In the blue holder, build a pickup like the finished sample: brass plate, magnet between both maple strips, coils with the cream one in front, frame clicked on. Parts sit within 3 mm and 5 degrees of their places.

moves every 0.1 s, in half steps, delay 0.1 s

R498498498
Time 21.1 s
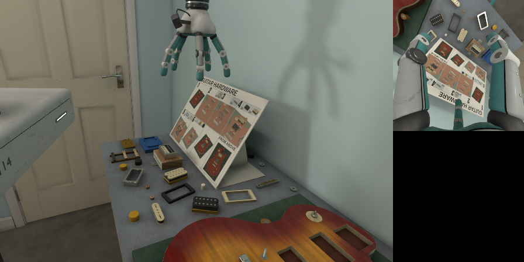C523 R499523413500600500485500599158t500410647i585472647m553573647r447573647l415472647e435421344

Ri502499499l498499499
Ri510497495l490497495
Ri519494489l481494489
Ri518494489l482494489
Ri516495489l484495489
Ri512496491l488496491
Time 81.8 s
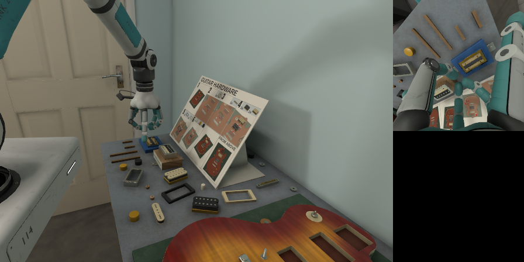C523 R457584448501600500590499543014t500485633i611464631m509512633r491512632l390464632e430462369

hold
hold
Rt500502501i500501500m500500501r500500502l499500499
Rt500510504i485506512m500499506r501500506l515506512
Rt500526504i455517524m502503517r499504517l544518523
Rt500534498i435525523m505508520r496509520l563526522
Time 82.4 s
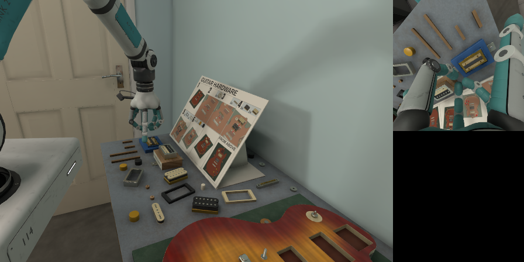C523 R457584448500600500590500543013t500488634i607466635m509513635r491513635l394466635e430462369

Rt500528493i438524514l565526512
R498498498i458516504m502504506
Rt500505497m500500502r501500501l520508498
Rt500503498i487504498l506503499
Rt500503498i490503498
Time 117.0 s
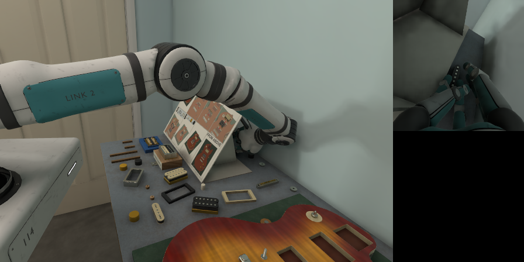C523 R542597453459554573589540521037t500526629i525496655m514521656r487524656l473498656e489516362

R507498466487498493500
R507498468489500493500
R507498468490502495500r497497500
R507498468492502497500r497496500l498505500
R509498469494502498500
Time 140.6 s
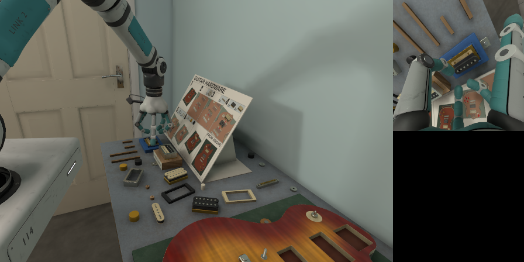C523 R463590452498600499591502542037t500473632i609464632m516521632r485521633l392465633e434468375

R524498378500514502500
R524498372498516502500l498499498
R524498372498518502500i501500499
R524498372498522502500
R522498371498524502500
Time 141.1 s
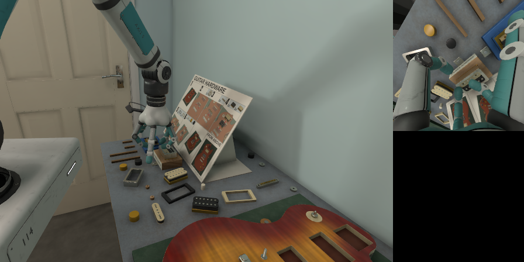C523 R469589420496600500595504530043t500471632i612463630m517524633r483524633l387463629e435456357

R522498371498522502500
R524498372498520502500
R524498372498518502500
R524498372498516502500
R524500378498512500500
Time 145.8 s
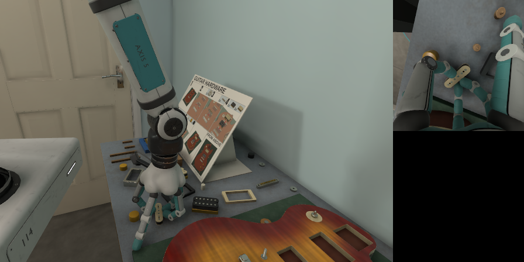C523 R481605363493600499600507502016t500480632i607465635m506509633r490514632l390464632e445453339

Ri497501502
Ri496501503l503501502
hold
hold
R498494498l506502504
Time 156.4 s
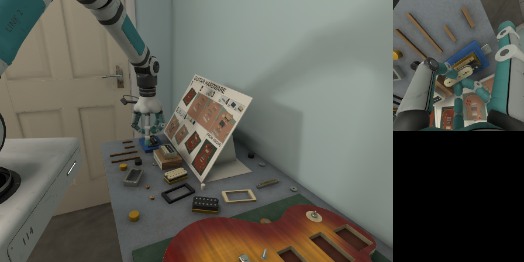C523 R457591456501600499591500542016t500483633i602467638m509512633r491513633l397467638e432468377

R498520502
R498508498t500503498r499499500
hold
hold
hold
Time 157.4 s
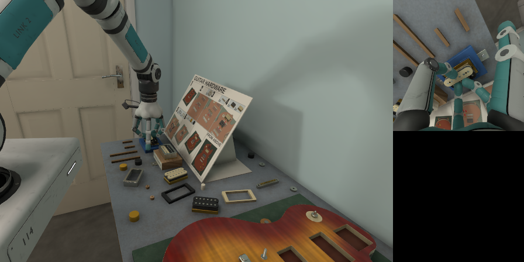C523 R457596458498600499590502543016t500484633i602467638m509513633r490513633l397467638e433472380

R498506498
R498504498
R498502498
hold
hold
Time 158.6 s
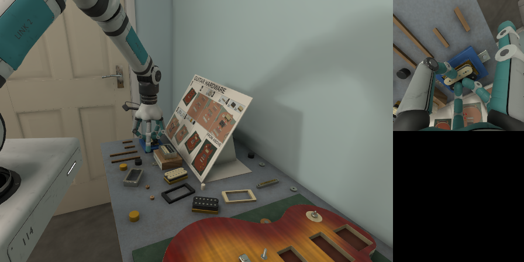C523 R457598458498600499590502543017t500483633i602467638m509513633r490513633l397467638e433473381

Ri506498495l494498495
Ri508497493l492497494
Ri507498494l493497494
Ri505498496l495498496
Rl497499497
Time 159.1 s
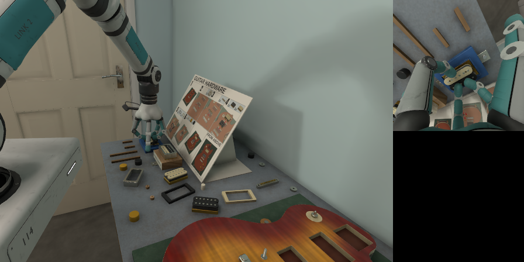C523 R457598458498600499590502543024t500480633i610465631m512516633r488516633l390464632e433473381

Ri502499499
Ri501500499
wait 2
R500486496
R499472492t500499500m501501500r499501500
R498458478500504500500t500495500m503504500r497504500
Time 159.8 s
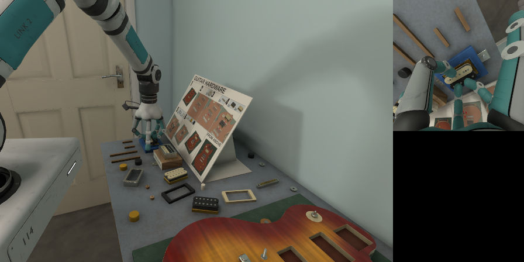C523 R457597458498600500590502543024t500480633i612464629m512516633r488516633l388464629e433473381

R499454458500508500500t500492500m505507500r495507500
R500468428500512500500t500490500m506509500r494509500
R498486402500518500500t500489504m507509504r493510504
R497496383500524498500t500491506m506509506r494509506
R498498373498528498500t500494505
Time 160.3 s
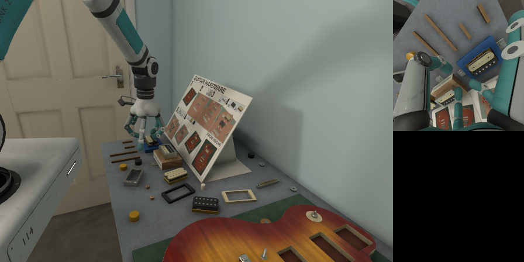C523 R457589441498600500595502532049t500467635i612464629m519526635r481526635l388464629e431462369

R497498369498530498500m502503503
R498498371498530500500
R498498377498526500500
R497500389498520498500
R497502415500514498500
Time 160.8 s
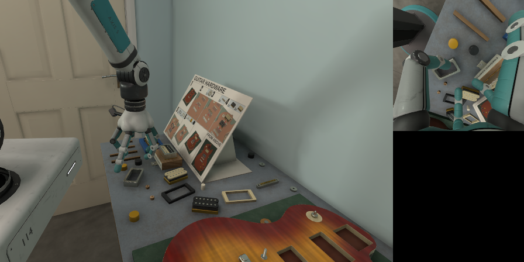C523 R456589407499600500600501507059t500463639i612464629m522530639r478530639l388464629e427451348

R499502442500510500500
R501500468498506500500
hold
R500500496
hold
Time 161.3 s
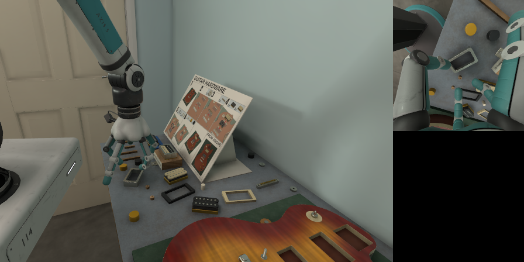C523 R456590397500600500600500501059t500463639i612464629m522530639r478530639l388464629e425448340

hold
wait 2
R499506510
R499516518
R499534516
R501548510
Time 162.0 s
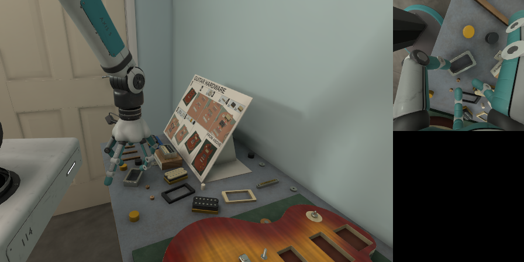C523 R456592399500600500600500501059t500463639i612464629m522530639r478530639l388464629e426449343

R500550504
R500542500
R500526498
R500512498
hold
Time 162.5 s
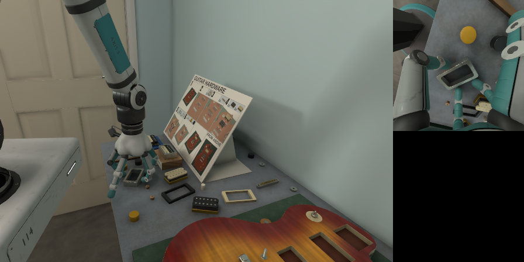C523 R456603400500600500600500501059t500463639i612464629m522530639r478530639l388464629e431453353

hold
Rt500502498m499499498r501498498
Rt500505494m497496494r503496494
Rr503496494
Rm498496496r503496496
Rm498496498r503496499
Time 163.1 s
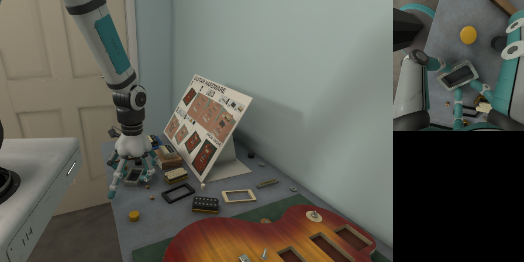C523 R456604400500600500600500501049t500467633i612464629m519527634r481526633l388464629e431454354

Rt500501500m497496499r503496500
Rt500502500m500499500r503496500
Rt500498503m501502500r503496500
Rt500501501i499500501m499498499r501499499l501500501
Rt500502499i497501503m498497498r501498498l504501504
Rt500504497i496501504l505502505
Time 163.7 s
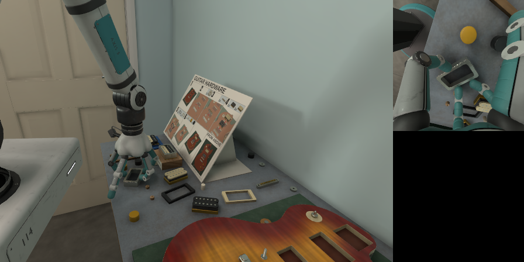C523 R456603400500600500600500501046t500466635i612464629m518525633r484523634l388464629e431454353

Ri495502504l506502505
Ri494502505l503501502
Ri494502505l501500501
Ri495501504l503501502
hold
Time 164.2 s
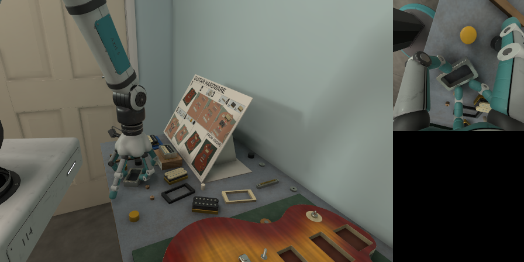C523 R456604400500600500600500501044t500468633i605466635m517524633r484523633l393465634e431454354

R498494498m499497499l502501502
R498488498r500497499l503501502
R500478498
R500470496l500500499
R498468498l501500500
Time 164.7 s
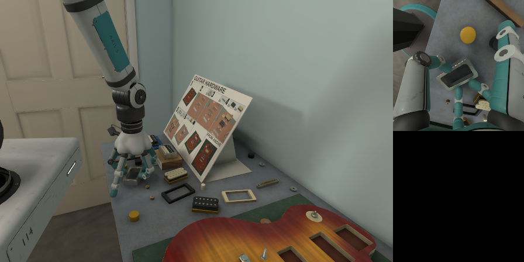C523 R456601400500600500600500501044t500467633i602466638m517524633r484523633l398467638e430453352

R498472498
R500480498
R500490498
hold
hold
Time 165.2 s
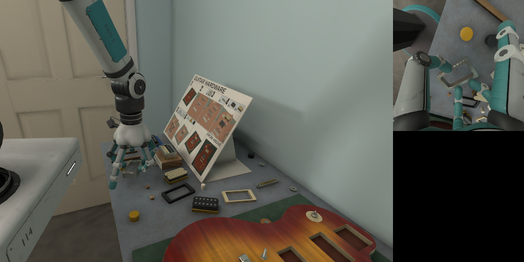C523 R456595400500600500600500501044t500467634i602466638m517524633r484522633l399467638e428450347

hold
R500486504500498500500
R501472514
R501460536502492500500
R503458560500486500500
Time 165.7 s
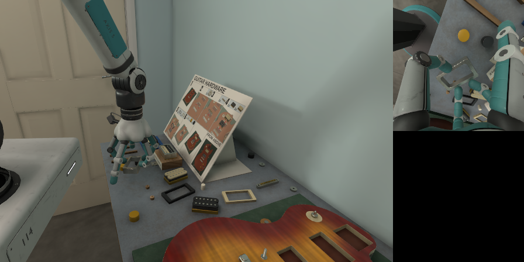C523 R457592402500600500600500502044t500467634i602466638m517524633r484522633l399467638e427450346

R505470589500480500500
R507488611500476502500
R506498623500470502500
R508500623502466500500
R506498621502468500500
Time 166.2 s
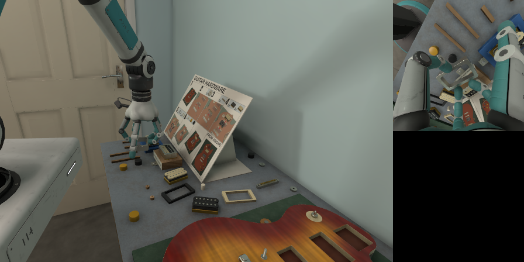C523 R458587430499600499597501525044t500467634i602466638m517524633r484522633l399467638e429455358

R507498617502472500500
R506506603502478500500
R503516581502482500500
R502526550502488500500
R502528526
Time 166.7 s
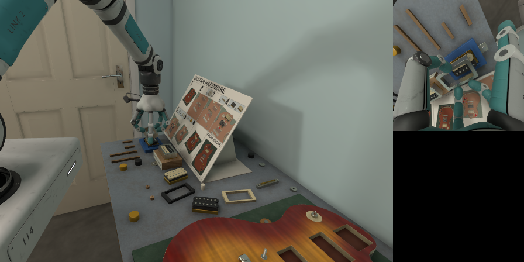C523 R460590457499600499589502545044t500467634i602466638m517524633r484522633l399467638e433468376

R499518508502498500500
R498506500
R498500496
hold
R500498498
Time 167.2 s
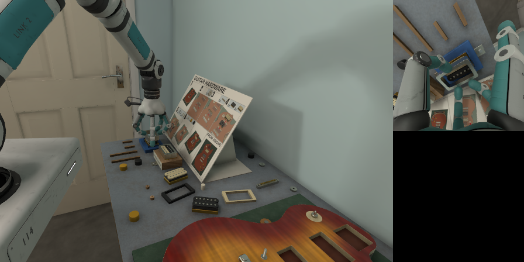C523 R460593459499600500588501547044t500467634i602466638m517524633r484522633l399467638e434472380

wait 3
R498500498
R498502498
R498504498
R498506498
R498508498
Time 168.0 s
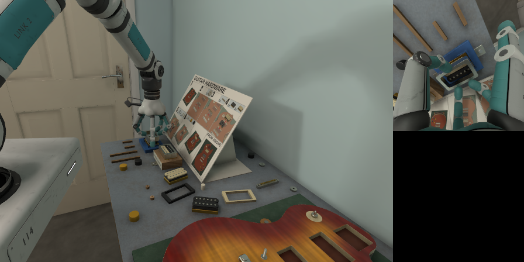C523 R460594460499600500588501547044t500467634i602466638m517524633r484522633l399467638e434472380

R500508498
R500508498
R500508498
R498508498
R498506498
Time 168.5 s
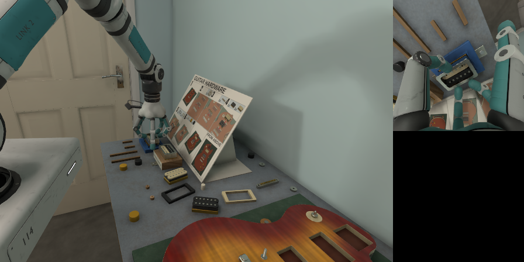C523 R460597460499600500588501547044t500467634i602466638m517524633r484522633l399467638e434474381

R498504498
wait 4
Rt500502499m500499500r500499500
Rt500501500m500499500r501500500
Rt500499501m500501500r500501500
Rt500499500m501501500r499501500
Rt500499501
Rt500498502m502502500r498502500
Rt500494506m502503503r497503501
hold
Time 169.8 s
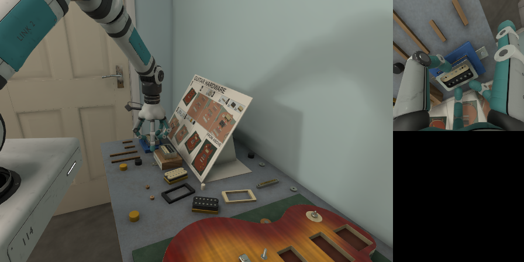C523 R460598460499600500588501547046t500466634i602466638m518525633r483523633l399467638e434474382

Rt500499502i501500499m502502503r498502501l499500499
Rt500503498i506498496m501502502r498503503l494498496
Rt500504496i508498494m501501501l492498494
Rt500501499i508498493l491497493
hold
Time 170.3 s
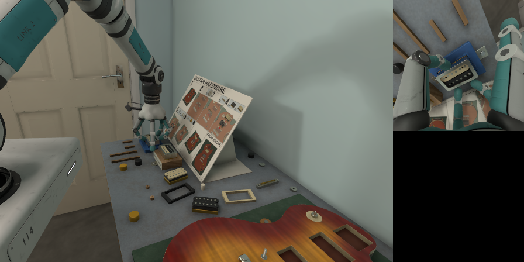C523 R460598460499600500588501547054t500465637i607465634m520528636r479527636l394466635e434474382

Ri503499497
hold
Rl499500499
Rl499500499
R500492498498502500500i501500500
R500482498
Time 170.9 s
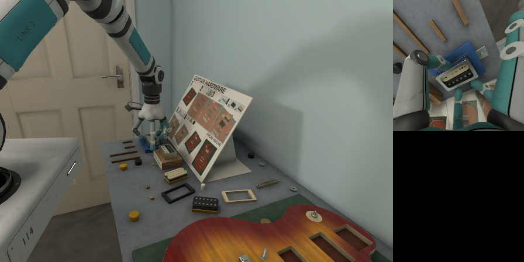C523 R460598460499600499588501547054t500464637i612464630m520528636r479528636l388464630e434474382

R498470498500508500500
R498458496502518500500
R498460496500534500500i501499498l499500500
R498476496500548500500i502499498
R496492498500560498500
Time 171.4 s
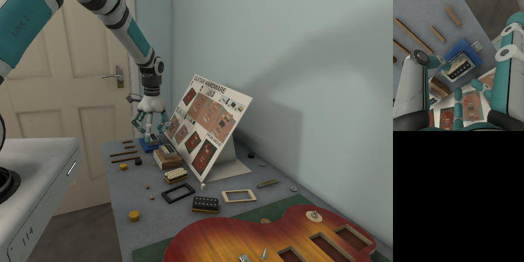C523 R460590459498600499596502529054t500464637i611464631m520528636r479528636l387464629e433471379

R496498496500570498500i503499497
R498498496500568500500i501500499
R498498496500562500500
R498498496500548498500i501499499
R498498496500534498500i502499498
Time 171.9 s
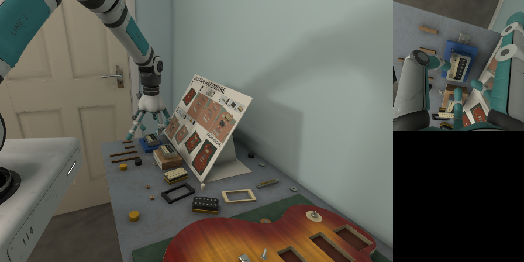C523 R459590459499600500596501471054t500464637i611464631m520528636r479528636l387464629e433470378

R498498498500520500500
R498498498i501500499
R498498498500502500500
hold
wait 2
Rt500504501i496501503m500500502r501500502l504501504
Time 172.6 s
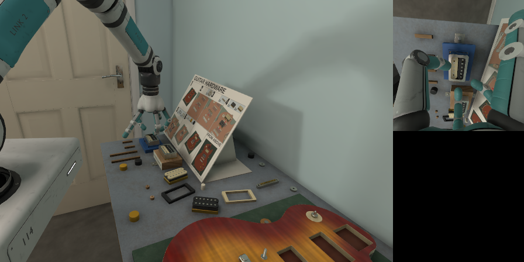C523 R459590459500600500591500459054t500464637i613463629m520528636r479528636l387464629e433470378

Rt500518505i481507515m500500509r501500509l521508516
Rt500535505i446521527m496495515r506496515l554522527
Rt500548496i426528523m494493516r508494516l572529523
Rt500542489i431526512m494492509l567527511
Rm495494503
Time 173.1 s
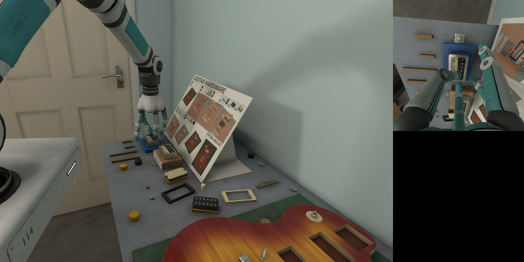C523 R459590459500600500591500459031t500505641i557485657m519527654r483528654l442486657e433470378

hold
Rt500505496i492503499m498497500r502497500l509503499
Rt500504497m499499500
R500500498m499499500
R500504498
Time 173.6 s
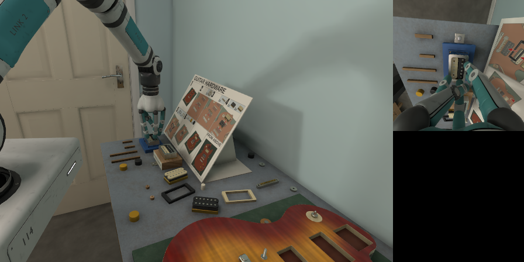C523 R459590459500600500591500459035t500525631i526496656m515521655r487523656l473498656e433470378

R498506498l499500500
R498508496r500501500
R498510496l499500500
R498514496i501500500r500500499l500500499
R498522496l501500500
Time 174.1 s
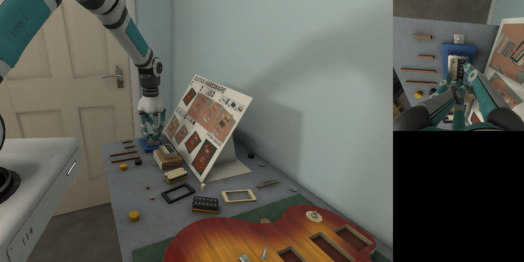C523 R459591459500600501591500459035t500526630i525496656m514521655r488522656l473498656e433470379

R498528494
R499532492
R499534492l498499500
R499536490i505499501r500500501l500499500
Ri506498501l499498500
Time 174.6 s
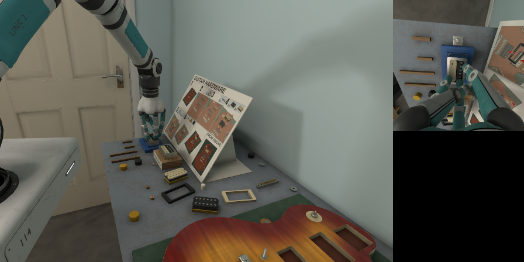C523 R459592460500600503591501459035t500526630i521497654m514521655r488522655l473499656e433471379

Ri507498502l501498500
Ri507498502
Rl502498499
R499528488i509497502r500501500l503498499
R499518488i510497502
R495498490i510497502r499500500l504498499
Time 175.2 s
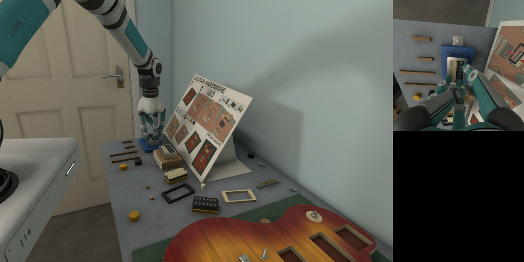C523 R459592460500600503591501459035t500526630i522498655m514521655r488522656l473499655e433471379

R489466489r500500499l501498500
R479434490494500500500r500499500l500500501
R469414487494500500500i498500500l499501501
R471420488i494501499l499502500
R485434493
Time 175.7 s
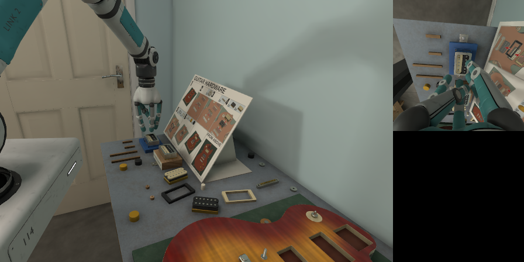C523 R455580458500600499591499459035t500526630i531495656m514521655r487522656l474497656e430466374

R496456498i496501499r500501500
R500478498
Rr500501500
R500498498498500500500r500500499
Rr500499500
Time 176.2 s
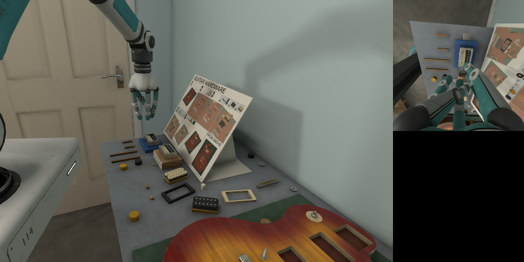C523 R453570457500600498591499459035t500526630i525496655m514521655r487523656l474499655e428462370

hold
R498498498
hold
Rr500500499
R502500500r500501500
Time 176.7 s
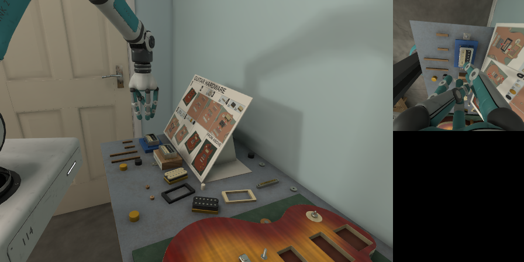C523 R453570457500600497591499459035t500526630i525496655m514521655r487522656l474499655e428462371

R505502506r500501500
R513506515
R520514524
R527522532r500499500
R533530539
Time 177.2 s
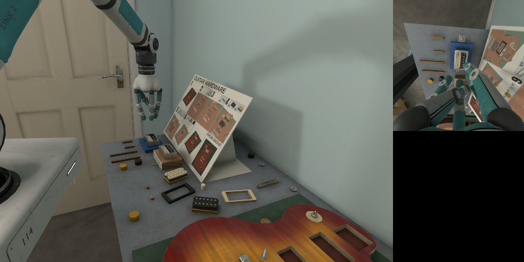C523 R457573461500600497591499459035t500526630i525496655m514521655r487523656l474499655e429465374

R533538539
R531546537
R525548532
R522546526
R514538519
